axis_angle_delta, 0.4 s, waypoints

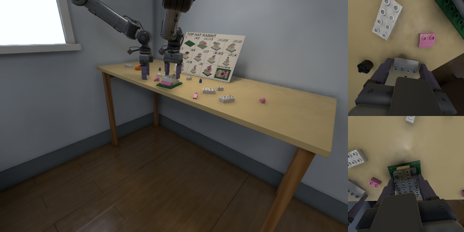R 221 -30 788, -1 0 -100, 17 -98 0, 62. L 174 149 763, 0 0 -100, -77 -64 0, 78. Base. Camera -490 -669 1026, 67 58 -46, 67 -74 5

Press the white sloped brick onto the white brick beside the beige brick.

right position: 0.0 0.0 -0.1; gripper: 7.7
left position: 0.0 0.0 0.0; gripper: 2.3
base: 0.0 0.0 0.0
